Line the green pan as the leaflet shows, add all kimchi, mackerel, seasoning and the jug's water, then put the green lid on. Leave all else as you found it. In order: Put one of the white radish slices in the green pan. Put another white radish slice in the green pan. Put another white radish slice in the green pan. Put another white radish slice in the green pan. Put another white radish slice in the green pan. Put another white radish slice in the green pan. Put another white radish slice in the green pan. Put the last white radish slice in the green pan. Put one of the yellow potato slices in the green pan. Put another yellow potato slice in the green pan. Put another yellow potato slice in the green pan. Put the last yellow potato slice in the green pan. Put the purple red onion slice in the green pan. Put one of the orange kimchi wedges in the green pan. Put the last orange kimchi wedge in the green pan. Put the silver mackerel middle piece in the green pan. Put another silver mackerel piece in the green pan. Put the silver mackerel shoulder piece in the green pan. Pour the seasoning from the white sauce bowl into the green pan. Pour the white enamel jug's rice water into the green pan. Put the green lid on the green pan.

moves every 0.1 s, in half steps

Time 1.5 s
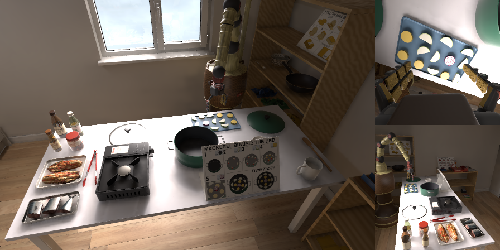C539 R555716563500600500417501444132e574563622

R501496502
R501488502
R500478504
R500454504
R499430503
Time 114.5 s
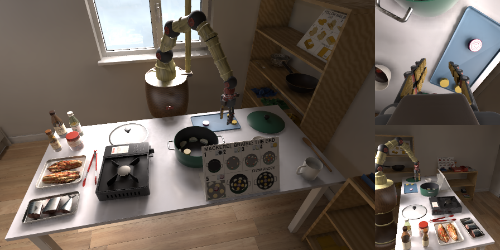C539 R572724541500600499438501578063e517575588

R571536589502476499500
R570536588501476497500
R563534582501480497500
R556528573501482497500
R543520552501486497500
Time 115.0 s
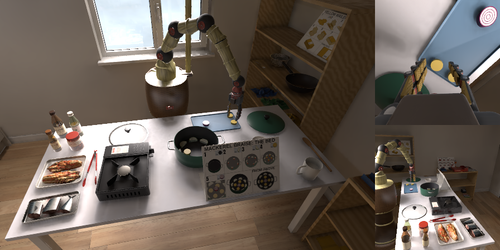C539 R589733562500600499424500564063e530582597

R526512532501492497500
R510504515
hold
hold
R498496501
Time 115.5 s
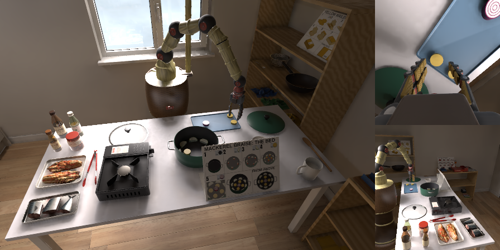C539 R591735565501600500422501563063e533584599

hold
R500502500
R500510500
R500522500501500502500
R500530500
R498534501
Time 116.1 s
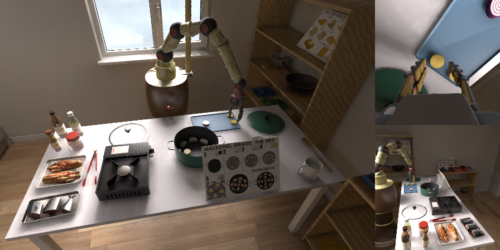C539 R592740565500600500422500563063e535588597

R498530501500498500500
R498520501
R498510501
R498502501
hold
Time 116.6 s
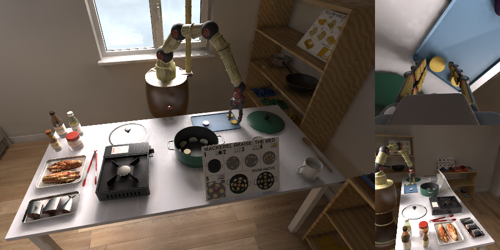C539 R592745564499600500422499562063e537592596

R496498502500500500479
hold
hold
hold
hold
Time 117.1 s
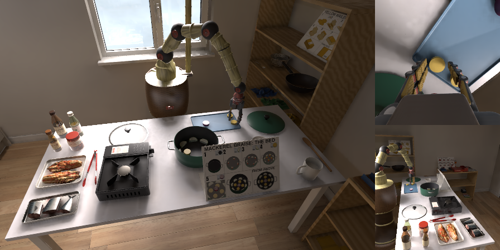C539 R592746564499600500422499562056e537592596

hold
hold
R498496501500500500496
hold
hold
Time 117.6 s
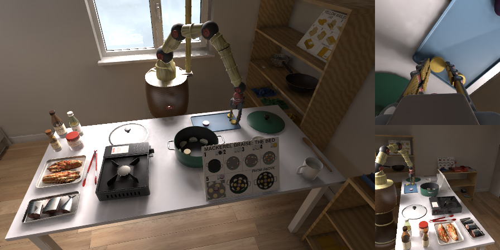C539 R592746564499600500422499562043e537592596

hold
hold
R496484502499500498500
R495470498
R486454487499498498500
R474446471499494498500
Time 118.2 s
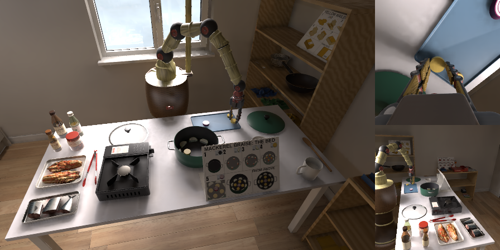C539 R591741563500600500421500562043e535588596

R457446452500488500500
R445450438500484500500
R441452429500482500500
R437454427501482502500
R436454425499482503500
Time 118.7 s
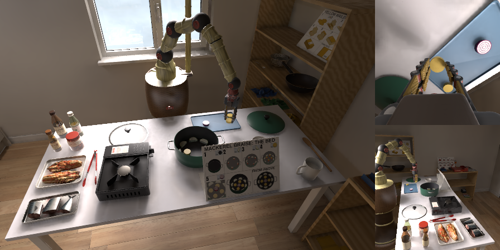C539 R577728546501600501413501550043e522579590

R436452425498482501500
R437452427498482501500
R435456428499482503500
R436458425499482503500
R436462425500482500500
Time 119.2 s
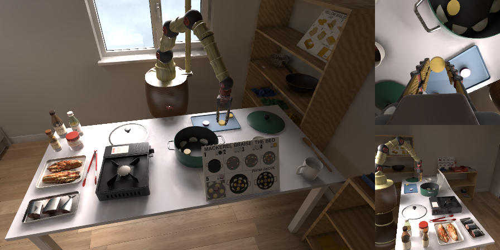C539 R560717526501600500406501534043e510573583

R435472423500482500500
R433484422499482503500
R432492420499482503500
R434494420498482501500
R430496421498482501500
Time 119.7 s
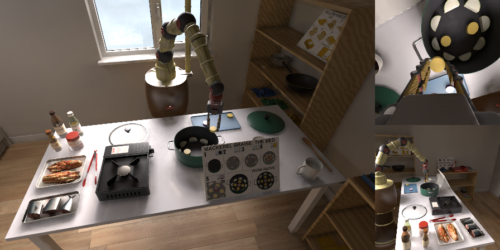C539 R542713504501600501402501517043e500575573

R430496421498482501500
R432496420498482501500
R434496421498482501500
R437496427498484501500
R442496436498486501500
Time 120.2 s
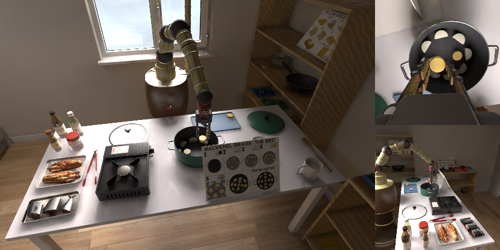C539 R525713482501600501400501501043e492582561

R456496455498488501500
R473496474498492501500
R489494488
hold
hold
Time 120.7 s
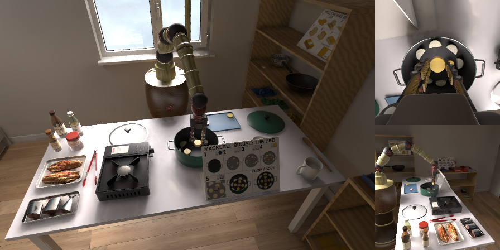C539 R518713475500600501400500494043e489585557

hold
R496508502
R496520502497500499500
R498542501
R500558500
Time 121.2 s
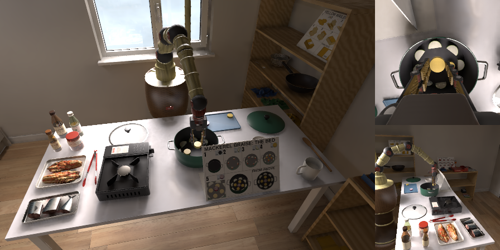C539 R518718474500600500400500494043e489587556

R498576501
R498582501
R497578504
R497566504
R496550502
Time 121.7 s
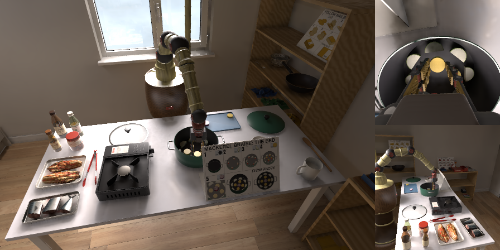C539 R518738474500600500400500494043e491600550

R497538504
R498522501
R497512504500500500508
hold
hold
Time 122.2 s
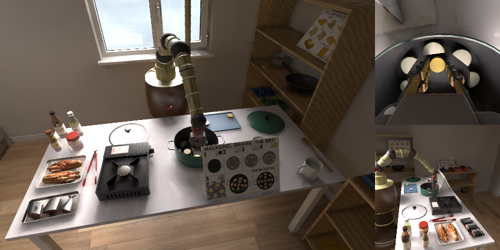C539 R518746474500600500400500494043e492605548

R498496501
hold
hold
hold
hold
R499488503
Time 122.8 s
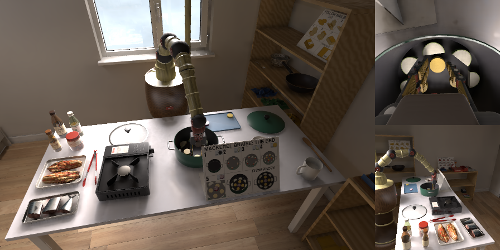C539 R518746474500600500400500494051e492605548

R499476503
R498450501
R498426501
R499400503
R501388511500500500512
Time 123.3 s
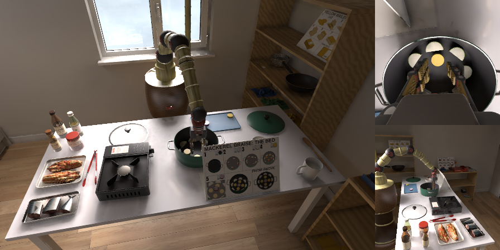C539 R518731475500600500400500494051e491595552

R513398525
R527424547
R545456574503502501500
R558480594
R564494606502502499500
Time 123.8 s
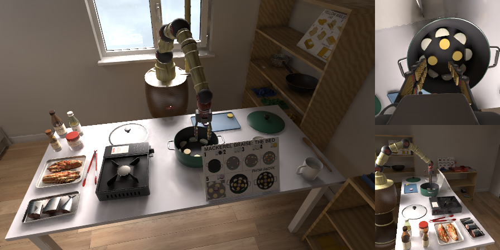C539 R526714487500600499400500495062e494579565

R565496608502504499500
R565496608
R565498608502502499500
R565502608502502499500
R565508608502504499500
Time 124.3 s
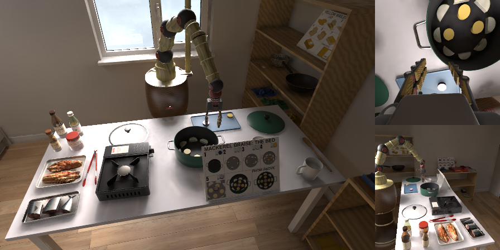C539 R546715519500600499400500498063e503571581

R564516606
R563524605502502499500
R563530605501502497500
R564532606501504497500
R564532606
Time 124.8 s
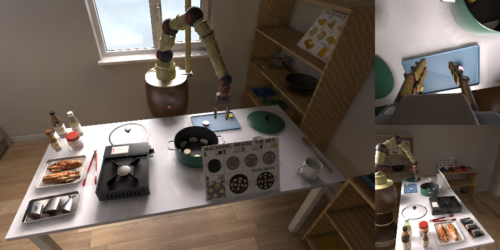C539 R564722547500600499400500501063e514572593

R564532606502502499500
R563532605502502499500
R564532602501504497500
R560532599
R553528590503502496500
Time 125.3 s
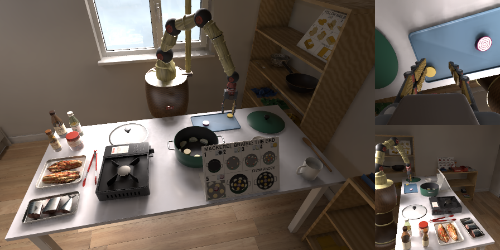C539 R582732575499600499400499504063e528577605

R539518566
R524510542
R512502519
hold
R498498501
